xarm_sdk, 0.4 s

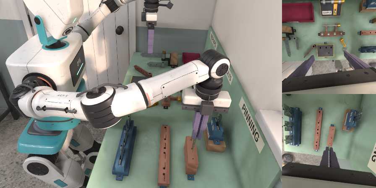R 591 -294 1043, 0 0 -100, 99 -11 0, 5. L 449 232 1134, 0 0 -100, 0 -100 0, 128. Base. Camera 401 -770 1545, 1 81 -58, 100 0 2
right.set_servo_cartesian([591.0, -293.8, 1042.7, 179.8, 0.2, 83.4])
right.set_gripper_position(35)
left.set_servo_cartesian([449.4, 231.8, 1133.9, 180.0, 0.1, 0.0])
left.set_gripper_position(850)
base.move(0.0, 0.0, 0.0)

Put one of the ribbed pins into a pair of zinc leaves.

right.set_servo_cartesian([508.9, -289.3, 1067.9, 180.2, -0.8, 83.4])
right.set_gripper_position(0)
left.set_servo_cartesian([448.9, 231.3, 1134.2, 180.0, 0.0, 0.0])
base.move(-0.3, 0.0, 0.0)
